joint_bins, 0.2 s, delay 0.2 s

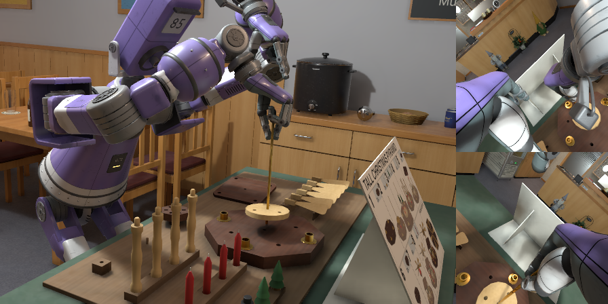R joints 130 15 -61 89 68 -92 38, 563 51 267, 5 -1 -100, 86 50 4, 0, tips 16 36 125, 17 52 126, 6 44 67, -10 42 59. L joints 151 35 -60 98 86 -115 60, 473 124 395, 0 0 -100, -100 0 0, 72, tips 15 12 123, 16 -106 124, 6 -44 74, -10 -40 66. Torso joints 318. Base. Camera 1173 -797 485, -64 73 -25, 74 67 6

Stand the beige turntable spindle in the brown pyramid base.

128 128 128 128 128 128 128 0 128 128 128 128 128 128 128 128 128 128 128 128 128 128 128 128 128 128 128 191 128 128 128 128 128 128 128 128 128 128 128 128 128 128 128 128
